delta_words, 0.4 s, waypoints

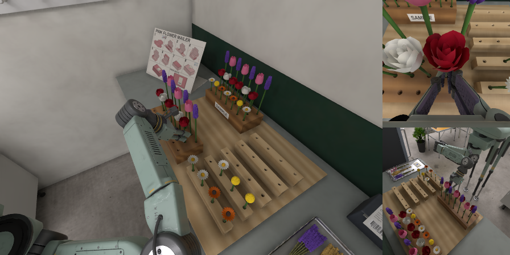R -42 523 439, 57 76 31, 48 0 -88, 4. Base. Camera 645, -2 74 68, 100 2 0

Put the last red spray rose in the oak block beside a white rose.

R down 9 tipaway 0 close 3 B500500500
